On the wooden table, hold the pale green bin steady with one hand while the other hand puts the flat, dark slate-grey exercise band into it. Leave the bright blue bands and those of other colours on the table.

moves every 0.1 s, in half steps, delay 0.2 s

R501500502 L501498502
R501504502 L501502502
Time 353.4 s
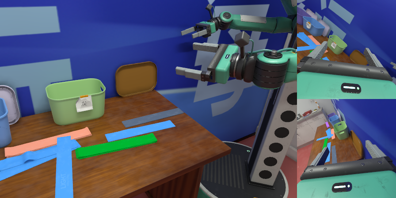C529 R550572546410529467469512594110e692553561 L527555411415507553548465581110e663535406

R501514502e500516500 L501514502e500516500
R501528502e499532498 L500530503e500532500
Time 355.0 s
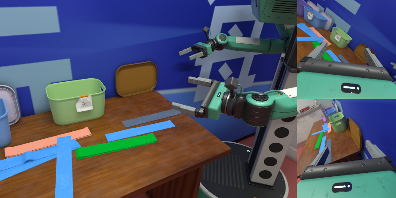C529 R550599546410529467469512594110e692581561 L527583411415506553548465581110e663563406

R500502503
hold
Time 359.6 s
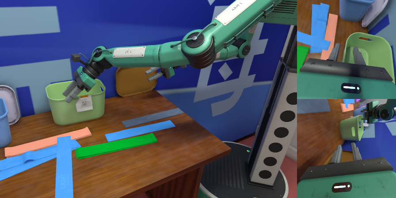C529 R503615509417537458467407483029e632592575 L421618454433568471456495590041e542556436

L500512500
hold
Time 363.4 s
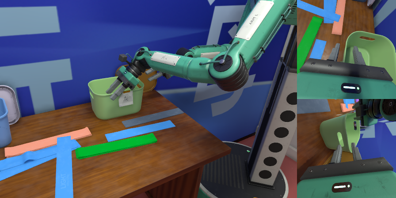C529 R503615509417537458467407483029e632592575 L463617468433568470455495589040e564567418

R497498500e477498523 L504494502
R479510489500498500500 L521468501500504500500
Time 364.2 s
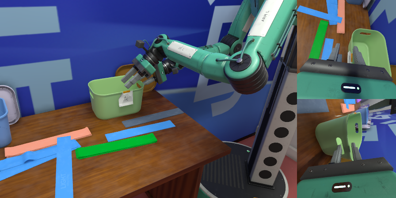C529 R492621503418537457467407482029e617589573 L485604466429567478466496594040e574560400

L607502490496520501533
R501498502 L606504496497520500500
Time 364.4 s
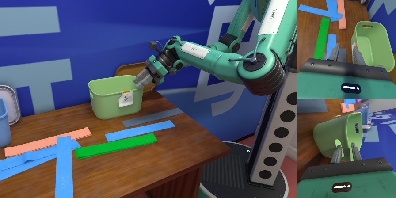C529 R490622502418537457467407483029e615588572 L496604464427566483474496597040e580557393

R502498503500500500488 L605510504498518501500
L602520517498518501500
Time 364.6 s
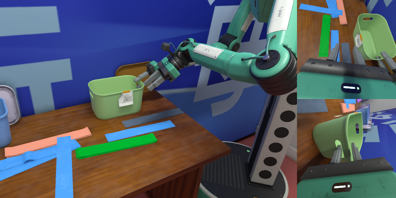C529 R490622502418537457467407483029e615588572 L505604463426566486480498598052e583554389

L596530531498520501500
L585540547498518501500
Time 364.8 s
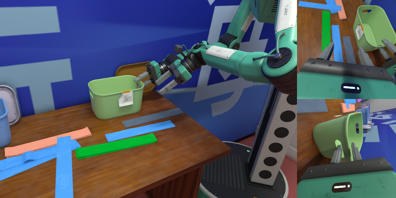C529 R490622502418538457467407482021e615588572 L517606464425566491487498599073e588551384

L576550558497516502500
L562556566498516501500
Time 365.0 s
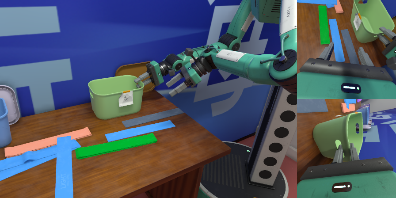C529 R490622502418538457467407482021e615588572 L527610468424565497494498600073e592551383

L550558573497514500500
L536550566498510501500
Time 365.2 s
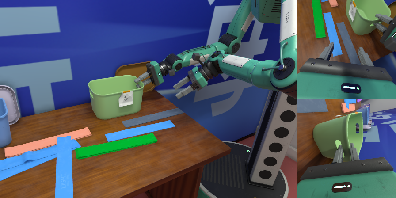C529 R490622502418538457467407482021e615588572 L536618477424564502502499600073e597559388

L528538552500508500500
L517522528
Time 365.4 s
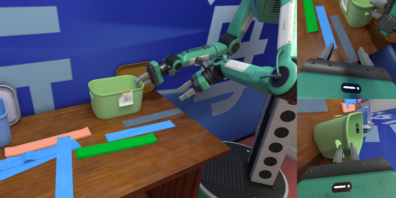C529 R490622502418538457467407482021e615588572 L540624484423564504506500600073e599565394

L505506509
hold
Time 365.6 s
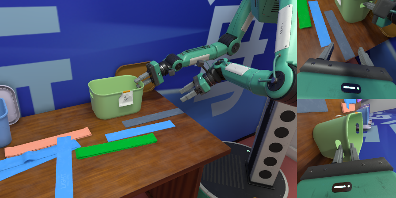C529 R490622502418538457467407482021e615588572 L542627488424564506508500600073e600568396

hold
L485522504
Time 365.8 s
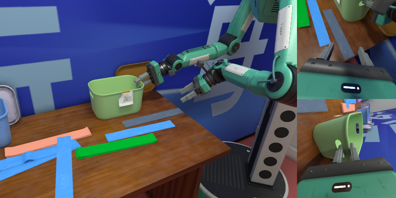C529 R490622502418538457467407482021e615588572 L541627488424564506508500600073e600568396

L469550506
L465562504
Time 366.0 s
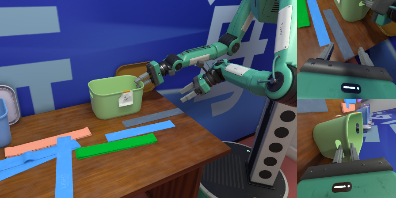C529 R490622502418538457467407482021e615588572 L540629488424565506508500600073e600568397

L471560502
L480552503
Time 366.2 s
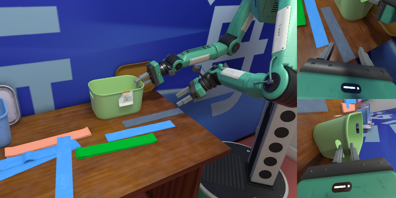C529 R490622502418538457467407482021e615588572 L536636489424565506508500600073e599571400

R503496500 L488542501
L496524501
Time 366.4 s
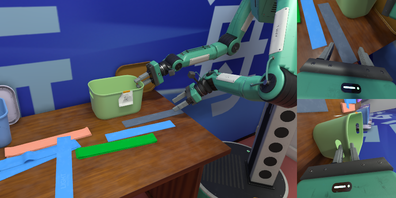C529 R490622502418538457467407482021e615588572 L533641489424564506508500600073e598571401

hold
hold
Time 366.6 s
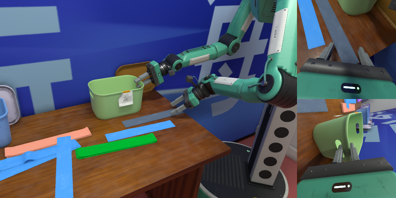C529 R490622502418538457466407482021e615588572 L532645489424565506508500600073e598573403

hold
L503500500
L501504502
